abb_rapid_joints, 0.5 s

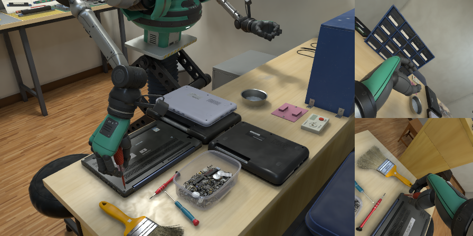R joints 17 108 -43 88 -96 61 -88, 320 -672 94, -6 22 -97, -10 -97 -22, 10, tips 16 32 124, 24 58 125, 6 56 125, -10 44 56, -22 42 50. L joints -66 59 31 137 41 22 95, 363 211 207, 37 -93 -2, -93 -36 -3, 42, tips 15 -18 124, 23 -75 126, 6 -75 125, -10 -40 66, -21 -39 60. Torso joints 229. Base. Camera 764 -1092 584, -47 72 -51, 84 54 -2
T_ROB_R: MoveAbsJ [16.7,108.0,-43.2,88.1,-96.4,60.9,-88.0], vmax, fine, tool0;
T_ROB_R: g_MoveTo 9.9;
T_ROB_R: Set_thumb [15.6,32.3,124.1];
T_ROB_R: Set_index [23.9,58.2,125.1];
T_ROB_R: Set_middle [6.0,56.2,124.7];
T_ROB_R: Set_ring [-9.9,43.7,56.0];
T_ROB_R: Set_little [-21.6,42.3,50.5];
T_ROB_L: MoveAbsJ [-65.9,58.7,30.8,137.3,41.2,22.3,94.6], vmax, fine, tool0;
T_ROB_L: g_MoveTo 41.8;
T_ROB_L: Set_thumb [14.5,-18.1,124.5];
T_ROB_L: Set_index [23.2,-74.8,125.6];
T_ROB_L: Set_middle [5.9,-74.9,125.4];
T_ROB_L: Set_ring [-10.2,-40.4,66.1];
T_ROB_L: Set_little [-21.4,-38.8,59.6];
Set_torso [229.1];
Set_base [0.0,0.0,0.0];

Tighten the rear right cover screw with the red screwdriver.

T_ROB_R: MoveAbsJ [26.2,113.6,-59.1,90.9,-83.7,32.1,-146.9], vmax, fine, tool0;
T_ROB_R: g_MoveTo 0.6;
T_ROB_R: Set_thumb [16.0,49.3,118.8];
T_ROB_R: Set_index [21.9,49.0,121.5];
T_ROB_R: Set_middle [5.6,50.8,121.8];
T_ROB_R: Set_ring [-9.9,43.6,55.7];
T_ROB_R: Set_little [-21.2,42.4,50.5];
T_ROB_L: g_MoveTo 42.0;
T_ROB_L: Set_thumb [14.6,-18.2,124.5];
T_ROB_L: Set_index [23.2,-74.9,125.5];
T_ROB_L: Set_middle [5.9,-75.0,125.4];
T_ROB_L: Set_ring [-10.2,-40.5,65.6];
T_ROB_L: Set_little [-21.1,-38.8,59.6];
